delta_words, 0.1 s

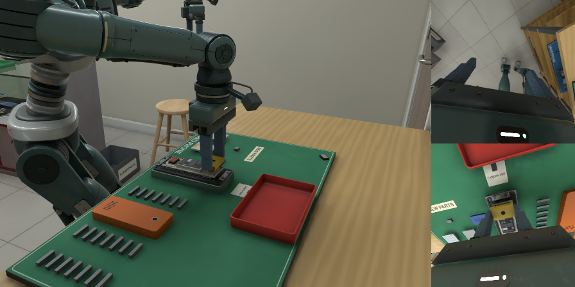R -2 314 649, 0 100 0, -43 0 -90, 45. L -77 188 1393, 0 100 0, 33 0 -94, 110. Base. Camera 383, 0 40 92, 100 -1 0

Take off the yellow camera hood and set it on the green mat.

R right 4 up 1 away 6 tipaway 0 close 13 L right 0 B500500500
